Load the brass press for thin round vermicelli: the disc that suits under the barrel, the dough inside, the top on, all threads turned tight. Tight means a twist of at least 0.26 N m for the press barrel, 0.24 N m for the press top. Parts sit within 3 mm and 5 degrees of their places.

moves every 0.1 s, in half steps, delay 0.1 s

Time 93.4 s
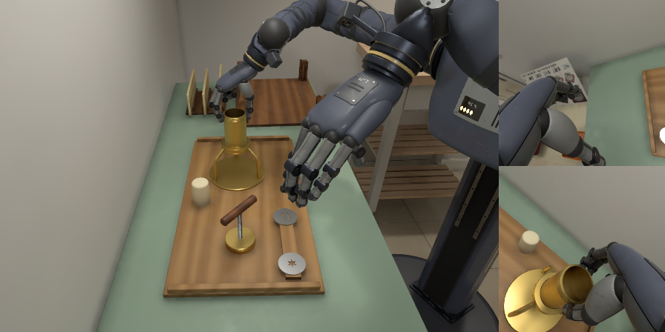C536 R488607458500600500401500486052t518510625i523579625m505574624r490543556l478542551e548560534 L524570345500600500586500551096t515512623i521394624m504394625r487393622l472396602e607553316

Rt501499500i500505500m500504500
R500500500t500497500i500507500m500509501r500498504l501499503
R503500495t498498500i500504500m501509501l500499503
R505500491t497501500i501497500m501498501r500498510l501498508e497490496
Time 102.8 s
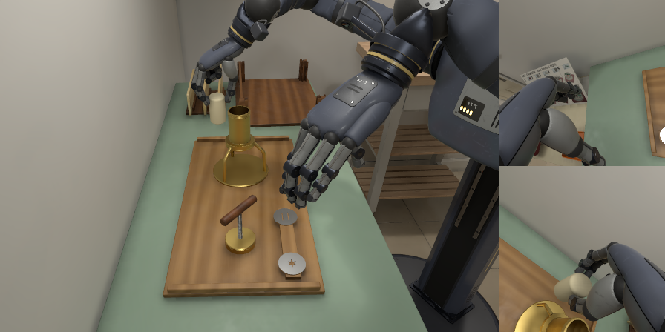C536 R481587445500600499400500491031t515525624i523571625m507571625r490543556l478542551e540545521 L523570345500600500586500551096t515512623i521394624m504394625r487393622l472396602e607553316

R544490560502516500500
R530510540502514498500t500508498i500496500m500495499
R516524522502510498500
R505526509500506500500
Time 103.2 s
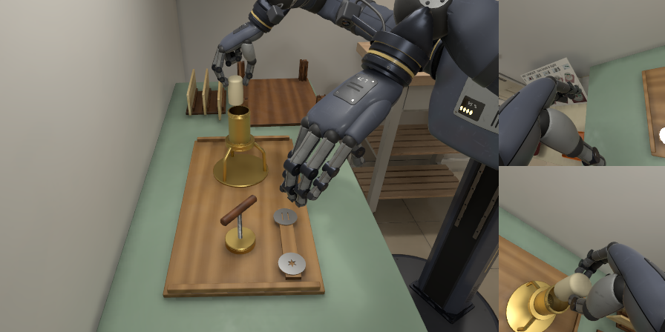C536 R491584458500600500400500503031t515525624i523571625m507571625r490543556l478542551e547551531 L524570345500600500586500551096t515512623i521394624m504394625r487393622l472396602e607553316

R502516502500504500500
hold
R502498500502500500500
hold
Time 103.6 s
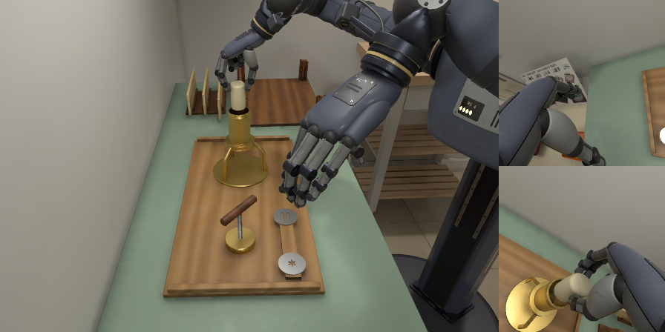C536 R492588459500600500400500506030t515525624i524570625m507571625r490543556l478542551e548552532 L523570345500600500586500551096t515512623i521394624m504394625r487393622l472396602e607553316

R500500500
R500506500
R502514498
R502524498
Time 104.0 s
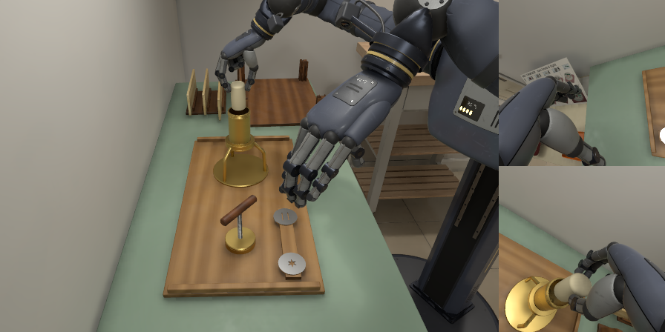C536 R492588459500600500400500506030t515525624i524570625m507570625r490543556l478542551e547552532 L523570345500600500586500551096t515512623i521394624m504394625r487393622l472396602e607553316

R500534500
R498540500
R498538500
R498530500
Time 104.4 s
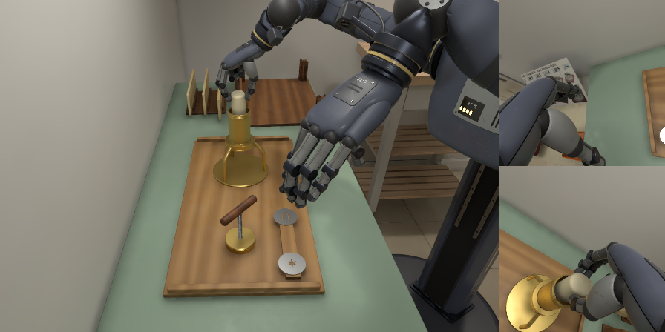C536 R491595459500600500400500506030t515525624i524570625m507570625r490543556l478542551e547555532 L523570345500600500586500551096t515512623i521394624m504394625r487393622l472396602e607553316

R500522500t500506499
R500510500t500502500i500499500m500499500
Rt500499500i500501500m500501500
Rt500498500i500503500m500502500
